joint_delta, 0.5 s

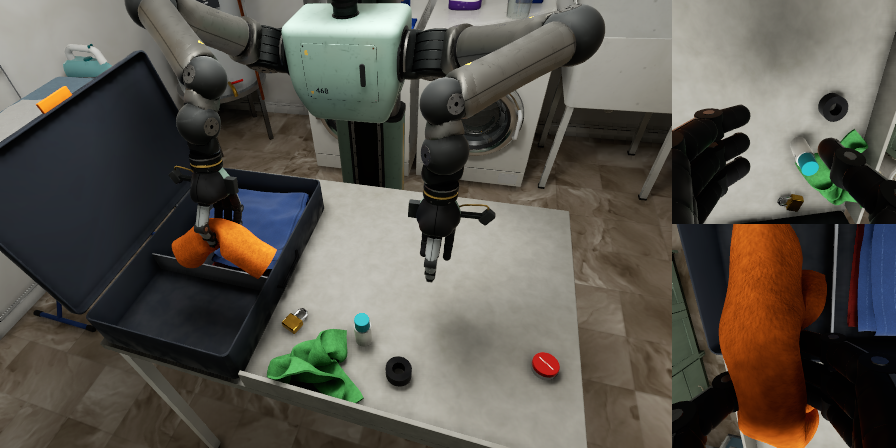R joints 131 19 -125 93 -63 23 -19, 621 -120 252, 25 -1 -97, -97 -1 -25, 27, tips 0 -28 144, 23 17 147, 0 17 146, -23 17 146. L joints 127 50 -121 105 -75 12 -38, 564 315 208, 19 1 -98, 98 0 19, 52, tips 0 36 145, 23 -34 146, 0 -34 146, -23 -34 146. Torso joints 686. Base. Camera 1105 363 853, -65 -29 -70, -31 95 -10

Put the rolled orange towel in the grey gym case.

R500500500500500500500499t500500500i500499499m500499499r500500500 L500499500500500500500500t500500500i500500500m500500500r500499500 B500500500
